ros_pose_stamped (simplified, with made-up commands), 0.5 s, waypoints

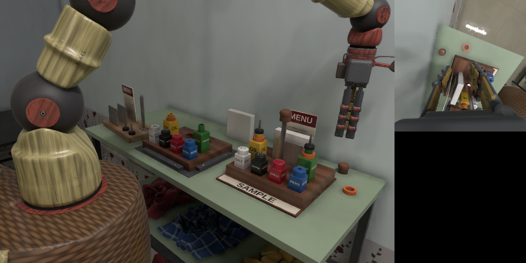R 566 -472 177, -1 1 -100, -99 -16 0, 50. Base. Camera -282 -546 460, 78 50 -37, 54 -84 1
pose: {position: {x: 0.5658, y: -0.4719, z: 0.1773}, orientation: {x: -0.762, y: 0.647, z: 0.007, w: 0.003}}
gripper: {position: 0.0502}
base: {forward: 0.0000, left: 0.0000, turn_left: 0.000}

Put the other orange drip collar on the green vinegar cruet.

pose: {position: {x: 0.5423, y: -0.5166, z: 0.0651}, orientation: {x: -0.762, y: 0.648, z: 0.004, w: 0.001}}
